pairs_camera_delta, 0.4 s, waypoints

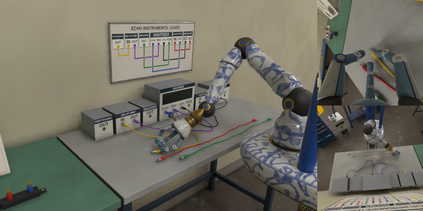R 10 169 1155, -79 61 -1, 55 72 43, 29, tips 0 -22 147, 20 12 146, -20 11 146. Base. Camera 1435, 2 -95 -33

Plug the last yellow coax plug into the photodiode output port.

position x=-8 y=+11 z=+1 grip=-1 thumb thumb_x=+0 thumb_y=+0 thumb_z=+0 index index_x=+0 index_y=+0 index_z=+0 middle middle_x=+0 middle_y=+0 middle_z=+0 | base forward=+0 left=+0 turn_left=+0.0
